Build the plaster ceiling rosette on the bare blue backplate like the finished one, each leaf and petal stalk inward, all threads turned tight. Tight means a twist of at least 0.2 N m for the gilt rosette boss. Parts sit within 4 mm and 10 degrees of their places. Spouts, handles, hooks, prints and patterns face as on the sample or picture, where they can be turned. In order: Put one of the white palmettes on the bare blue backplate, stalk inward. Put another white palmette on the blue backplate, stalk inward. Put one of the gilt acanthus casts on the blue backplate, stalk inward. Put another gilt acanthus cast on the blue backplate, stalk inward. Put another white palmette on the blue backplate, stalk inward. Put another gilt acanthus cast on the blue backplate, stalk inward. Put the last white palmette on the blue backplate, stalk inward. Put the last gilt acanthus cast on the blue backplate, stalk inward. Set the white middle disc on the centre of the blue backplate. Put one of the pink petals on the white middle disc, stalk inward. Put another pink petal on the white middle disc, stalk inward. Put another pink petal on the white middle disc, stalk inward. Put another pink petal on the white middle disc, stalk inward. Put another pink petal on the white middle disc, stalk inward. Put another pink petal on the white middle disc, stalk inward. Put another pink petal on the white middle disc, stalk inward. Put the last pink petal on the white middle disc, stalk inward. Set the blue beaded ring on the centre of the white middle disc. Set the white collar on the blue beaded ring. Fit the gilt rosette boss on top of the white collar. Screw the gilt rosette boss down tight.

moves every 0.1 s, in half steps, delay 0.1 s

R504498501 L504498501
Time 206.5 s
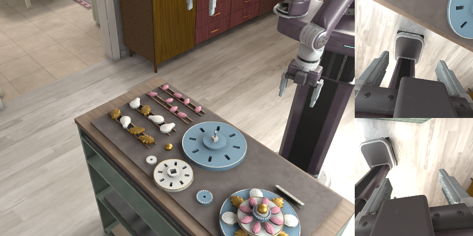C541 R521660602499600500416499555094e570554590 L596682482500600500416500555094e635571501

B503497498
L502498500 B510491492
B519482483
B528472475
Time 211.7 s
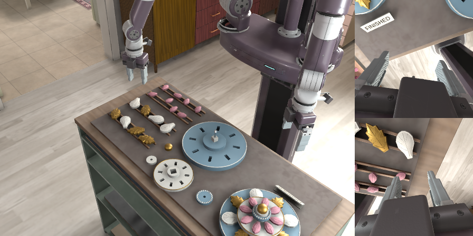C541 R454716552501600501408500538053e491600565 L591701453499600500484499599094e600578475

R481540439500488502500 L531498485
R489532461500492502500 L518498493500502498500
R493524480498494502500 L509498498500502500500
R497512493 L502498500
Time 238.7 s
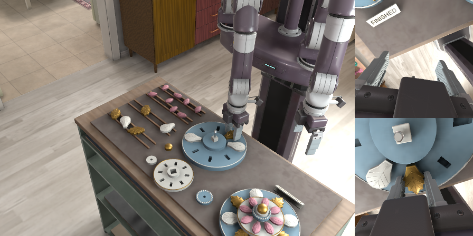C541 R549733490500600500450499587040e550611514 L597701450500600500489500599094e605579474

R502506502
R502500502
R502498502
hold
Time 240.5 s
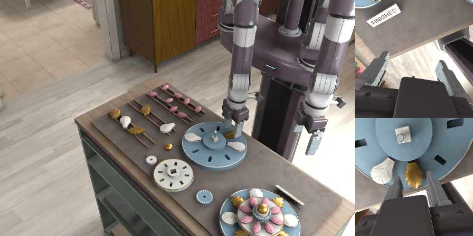C541 R547726490500600500451500587049e549605517 L597701450500600500489500599094e605579474

R413446510500512500500
R400466510500512500500
R394482513500512500500
R392496512502512500500
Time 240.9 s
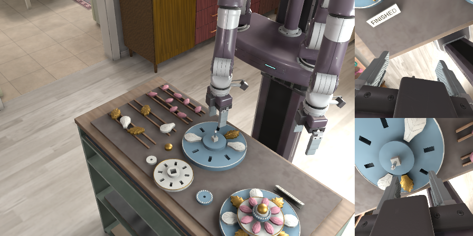C541 R530714491500600500458500591057e538596524 L597701450500600500489500599094e605579474

R392504512502512502500
R392510514500512502500
R390512514500512502500
R390514514500512502500
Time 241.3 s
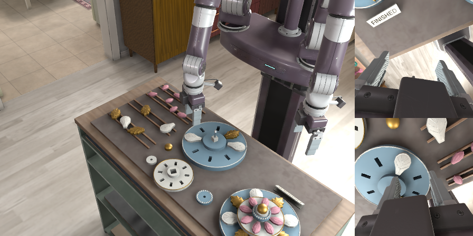C541 R507715493500600500466500594057e524599527 L597701450500600500489500599094e605579474

R392516512500512502500
R392516512500512502500
R390516512500512502500
R392518512500512502500
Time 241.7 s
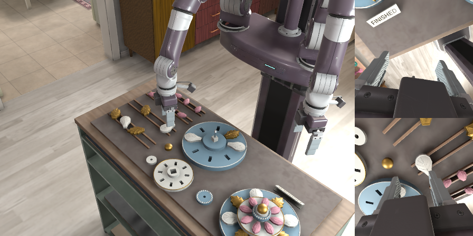C541 R484718495500600500474500597057e511606530 L597701450500600500489500599094e605579474

R394520511500512502500
R406522511500510502500
R425522510500508502500
R452522507500506502500
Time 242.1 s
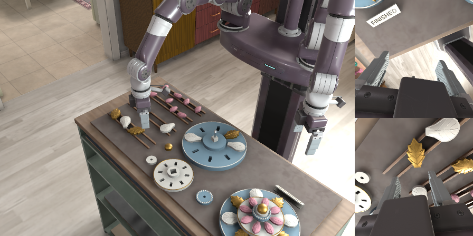C541 R463722497501600500482500598057e499617533 L597701450500600500489500599094e605579474

R473518505500504502500
R489512502
hold
hold
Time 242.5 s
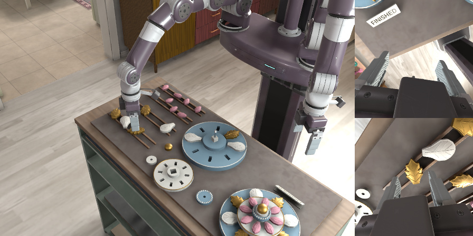C541 R455726498500600500485500599057e496624534 L597701450500600500489500599094e605579474

hold
R500512502500502500500
R500526502
R502536502
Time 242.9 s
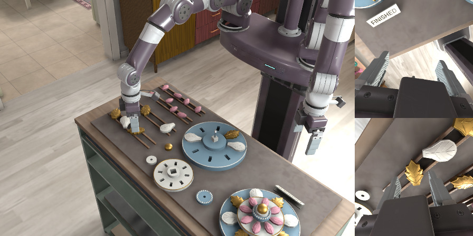C541 R455728498500600500486500599057e496625533 L597701450500600500489500599094e605579474

R502534502
R502526502
R502514502
hold
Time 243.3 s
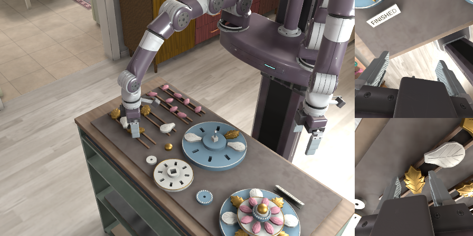C541 R455734498500600500486500599057e495631533 L597701450500600500489500599094e605579474

hold
hold
R500498502500500500496
hold
R502498502500500500496
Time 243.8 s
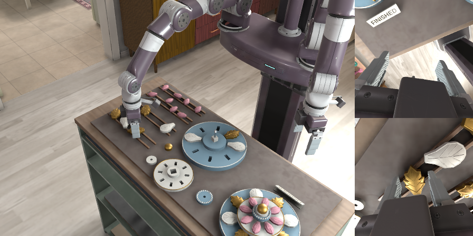C541 R455735498500600500486500599053e495632533 L597701450500600500489500599094e605579474

hold
R502498500500500500496
hold
R500498502500500500496
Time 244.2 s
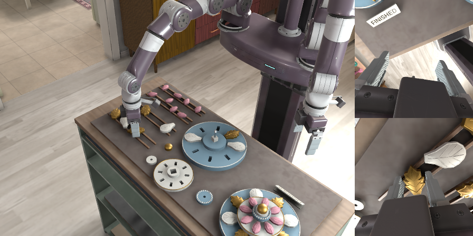C541 R455735498500600501486499599045e495632533 L597701450500600500489500599094e605579474

hold
R500498502498500500496
hold
R502490502500500502496
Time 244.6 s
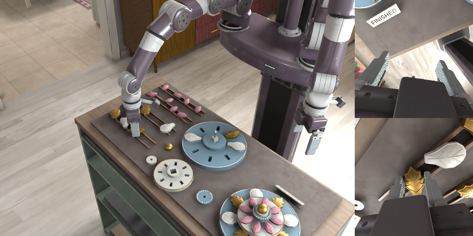C541 R455735498500600500486500599040e495632533 L597701450500600500489500599094e605579474

R502472502500500502505
R513456494500498500500
R535448484500492498500
R562454471500486500500
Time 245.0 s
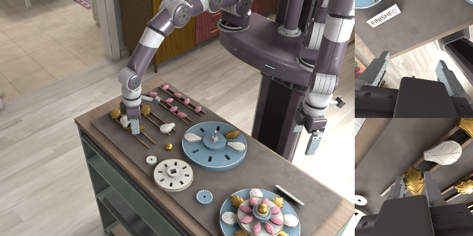C541 R456730498500600500485500599040e496627533 L597701450500600500489500599094e605579474

R585468461500484500500
R598482455500482498500
R603492452500482498500
R601496452500482498500
